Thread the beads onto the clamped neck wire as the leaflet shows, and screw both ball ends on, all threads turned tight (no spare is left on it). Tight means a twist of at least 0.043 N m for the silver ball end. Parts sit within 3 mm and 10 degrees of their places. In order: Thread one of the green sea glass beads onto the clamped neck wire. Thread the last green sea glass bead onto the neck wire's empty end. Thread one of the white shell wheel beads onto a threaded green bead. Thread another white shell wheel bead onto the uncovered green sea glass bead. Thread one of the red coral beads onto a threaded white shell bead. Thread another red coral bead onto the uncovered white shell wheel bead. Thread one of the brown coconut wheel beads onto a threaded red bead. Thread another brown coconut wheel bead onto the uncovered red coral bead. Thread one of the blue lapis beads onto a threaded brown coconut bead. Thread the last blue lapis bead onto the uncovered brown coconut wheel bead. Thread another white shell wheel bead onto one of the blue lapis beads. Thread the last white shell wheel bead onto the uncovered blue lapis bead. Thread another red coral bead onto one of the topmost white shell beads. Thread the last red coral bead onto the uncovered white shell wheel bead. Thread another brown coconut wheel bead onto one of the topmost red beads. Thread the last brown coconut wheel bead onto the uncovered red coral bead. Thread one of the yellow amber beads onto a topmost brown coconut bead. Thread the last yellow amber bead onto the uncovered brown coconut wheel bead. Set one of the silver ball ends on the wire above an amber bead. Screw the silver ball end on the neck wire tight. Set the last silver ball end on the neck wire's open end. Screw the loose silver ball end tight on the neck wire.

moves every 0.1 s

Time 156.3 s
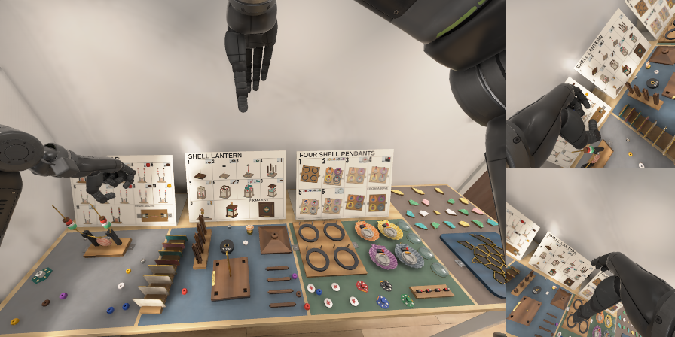C537 R494524337500600500494500600096t515488623i521606624m504606625r487607622l472604602e567507298 L410588337500600500463500407013t518473606i518433608m506456574r490460566l479461560e379592263 E497536

hold
hold
E503502
E520514
E545532
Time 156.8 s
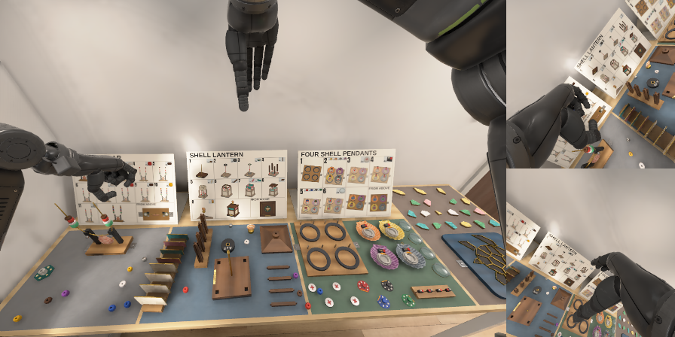C538 R496524337500600500496500600096t515488623i521606624m504606625r487607622l472604602e569506297 L412588339500600500461500408013t518473606i518433608m506456574r490460566l479461560e380592265 E498537

E566547
E568548
E549535
hold
hold
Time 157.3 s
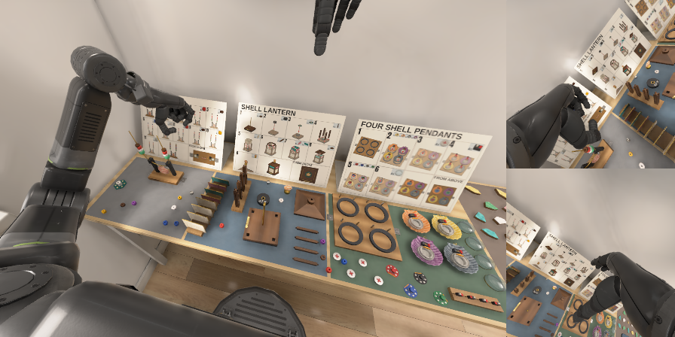C549 R527519336500600500524500597096t515488623i521606624m504606625r487607622l472604602e586502277 L446584361500600500437500422013t518473606i518433608m506456574r490460566l479461560e396588299 E514549

hold
hold
hold
hold
L499503496
L497509493
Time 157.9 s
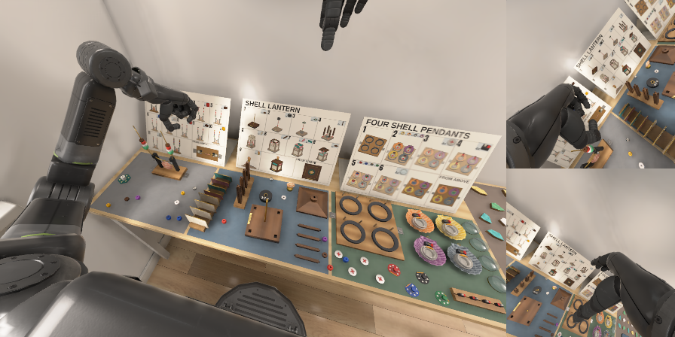C550 R528519336500600500525500597096t515488623i521606624m504606625r487607622l472604602e586502276 L447584361500600500436500423013t518473606i518433608m506456574r490460566l479461560e396588300 E515549

L493519487
L489528482
L486536478
L484542475
L483544474500499500500e488523452
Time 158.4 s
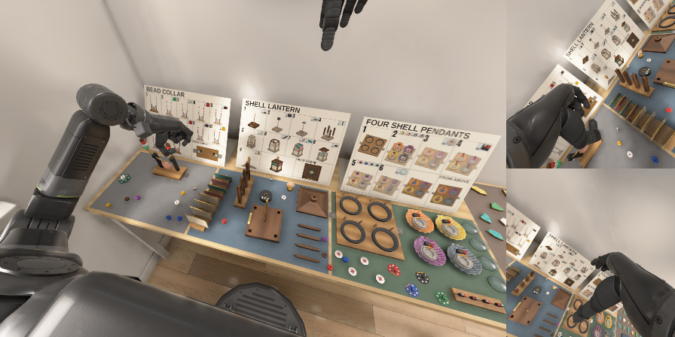C550 R528519336500600500525500597096t515488623i521606624m504606625r487607622l472604602e586502277 L441602352500600500436500423013t518473606i518433608m506456574r490460566l479461560e388595284 E515549

L483544474e493524450
L483545473500499500500e498523449
L482546474500499501500e500521448
L482545474500498501500e504519450
L481546475499498500500
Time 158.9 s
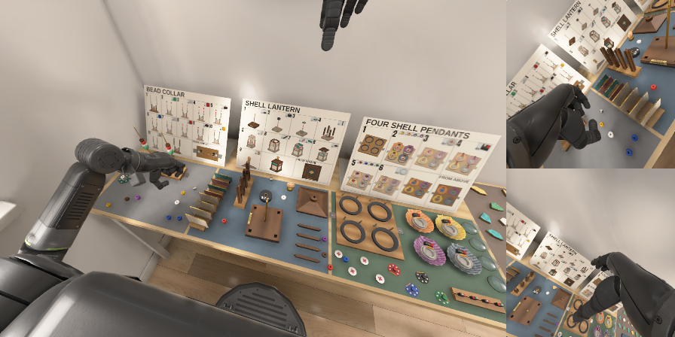C550 R528519336500600500525500597096t515488623i521606624m504606625r487607622l472604602e586502277 L431625339500600501438501421013t518473606i518433608m506456574r490460566l479461560e387606258 E515549

L481546476499498500500
L481545478
L482543479500499501500
L484540481
L486535485
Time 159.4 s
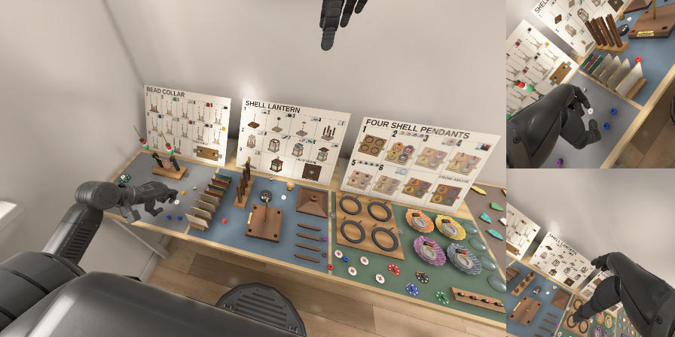C550 R528519336500600500525500597096t515488623i521606624m504606625r487607622l472604602e586502277 L422646329500600500439500420013t518473606i518433608m506456574r490460566l479461560e392611237 E515549

L490527489
L493521492
L496515495
L499510500
L500506503
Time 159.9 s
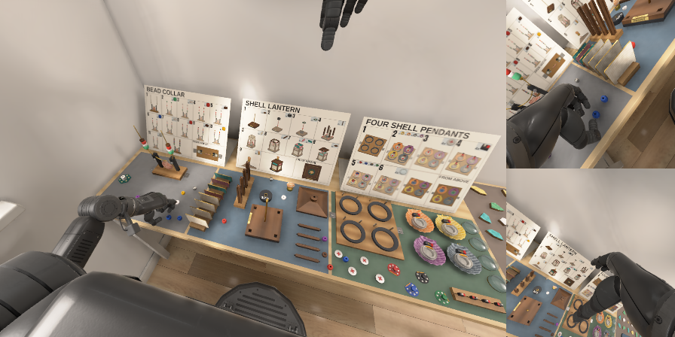C550 R528519336500600500525500597096t515488623i521606624m504606625r487607622l472604602e586502277 L419657326500600500439500420013t518473606i518433608m506456574r490460566l479461560e394612231 E515549

L501502503
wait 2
L501499500
hold
L501500501
L502500501
hold
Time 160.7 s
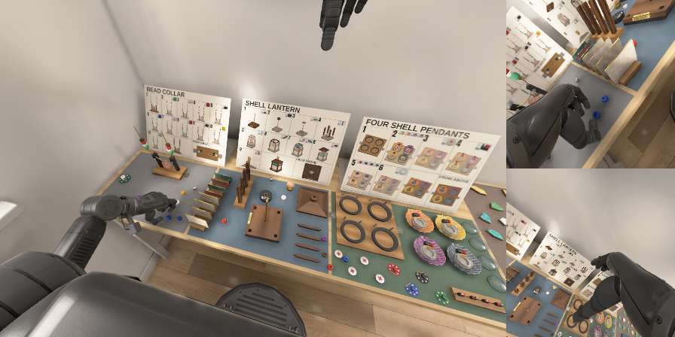C550 R528519336500600500525500597096t515488623i521606624m504606625r487607622l472604602e586502277 L419658327500600500439500420013t518473606i518433608m506456574r490460566l479461560e394612232 E515549

hold
hold
L502505501
L504510502e507506501
L504514502
L502513501
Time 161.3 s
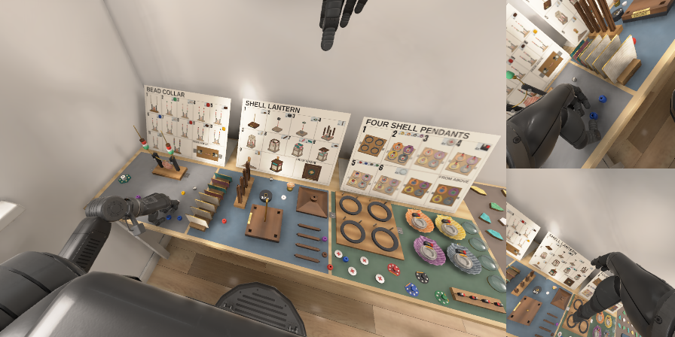C550 R528519336500600500525500597096t515488623i521606624m504606625r487607622l472604602e586502277 L420662327500600500439500420013t518473606i518433608m506456574r490460566l479461560e396614233 E515549

L501510500
L501505500
L501502500
hold
hold
Lt500495500i500505500
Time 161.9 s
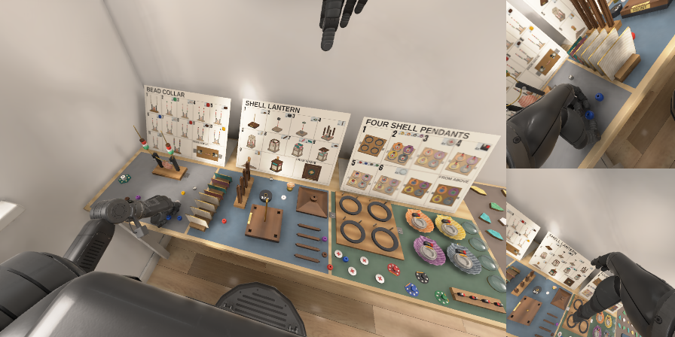C550 R528519336500600500525500597096t515488623i521606624m504606625r487607622l472604602e586502277 L420665327500600500439500420013t518473606i518433607m506456574r490460566l479461560e397615233 E515549

hold
hold
Li501505500
L500500500t500499500
Lt500499500i501505500
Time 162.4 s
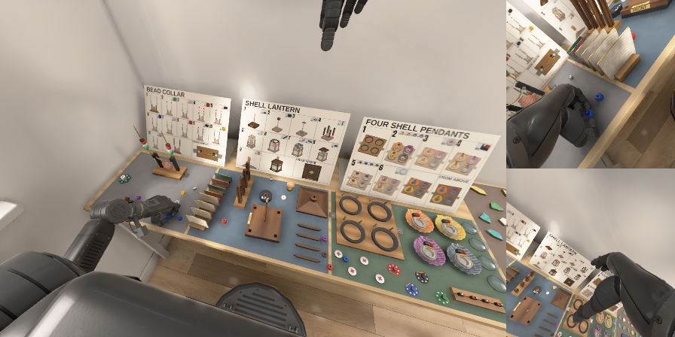C550 R528519336500600500525500597096t515488623i521606624m504606625r487607622l472604602e586502277 L420665327500600500439500420005t518468606i518439608m506456574r490460566l479461560e397615233 E515549

Lt500502500i499500500
Lt500499499i500502499m500500498r500500499l500500499
Lt500498498m501500497r500500497l501500497
Lt500496498i500503499
L501497500i500504499m500500497r500500497
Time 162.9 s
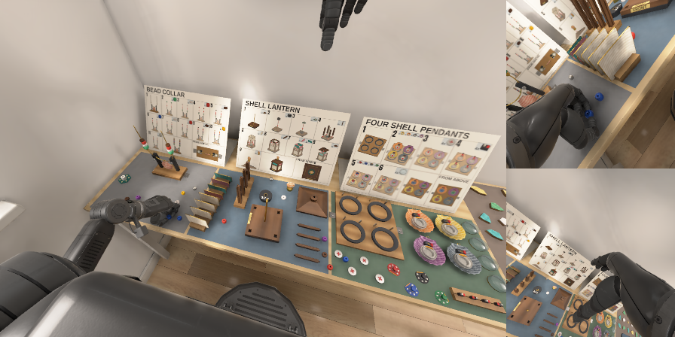C550 R528519336500600500525500597096t515488623i521606624m504606625r487607622l472604602e586502277 L420665327500600500439500420004t518467605i518440607m507456572r490460564l479461557e397615233 E515549

L501492499m500500497r500500497l501500497
L499484500m500500497
L495477501500501500500m500500497r500500497
L491466502500503500500m500500497r500499497l500499498
L488456501500504500500
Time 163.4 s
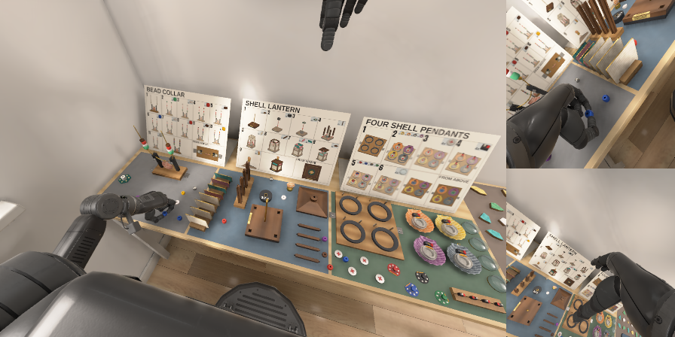C550 R528519336500600500525500597096t515488623i521606624m504606625r487607622l472604602e586502277 L417656327500600500438500421003t518467605i518440608m506456567r490460560l479461554e393612233 E515549

L488448500500505500500i501504498m500500497
L489444500500505500500
L491441501500505500500m500499499r500499499l500499499e482483513
L494442501
L498443505499500500500
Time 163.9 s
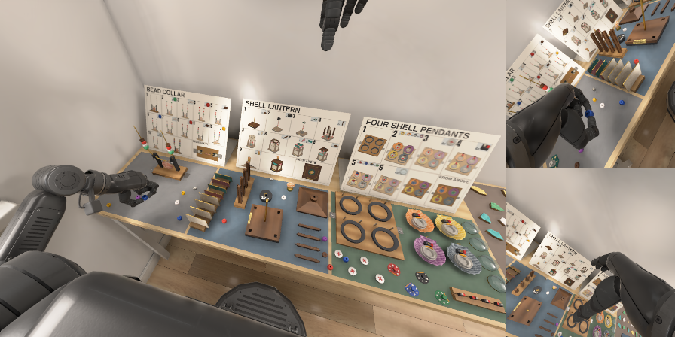C550 R528519336500600500525500597096t515488623i521606624m504606625r487607622l472604602e586502277 L412631327500600501432500426003t518467606i518440608m506456565r490458558l479459552e384602239 E515549

L501443510499496500500
L502449518499491500500
L502458526500486500500
L501469532500483500500
L499479535500481500500
